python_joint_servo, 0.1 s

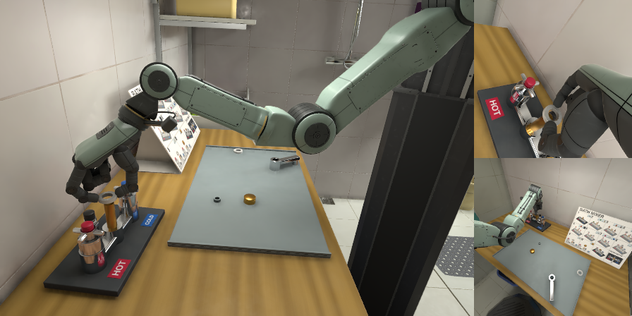R joints 37 40 73 12 -77 -19, 699 -393 118, 1 -1 -100, 96 -29 1, 16, tips 23 32 129, 23 80 131, 8 54 76, -14 52 68. Torso joints 640. Base. Camera 896 143 456, -67 -62 -41, -69 72 5
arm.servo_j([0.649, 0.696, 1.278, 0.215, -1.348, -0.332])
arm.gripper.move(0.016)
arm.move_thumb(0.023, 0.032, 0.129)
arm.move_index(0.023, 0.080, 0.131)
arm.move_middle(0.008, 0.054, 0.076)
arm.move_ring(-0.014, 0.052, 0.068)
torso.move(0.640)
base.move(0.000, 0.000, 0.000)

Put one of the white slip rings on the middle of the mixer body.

arm.servo_j([0.653, 0.686, 1.281, 0.223, -1.333, -0.337])
arm.gripper.move(0.001)
arm.move_thumb(0.023, 0.036, 0.127)
arm.move_index(0.024, 0.075, 0.129)
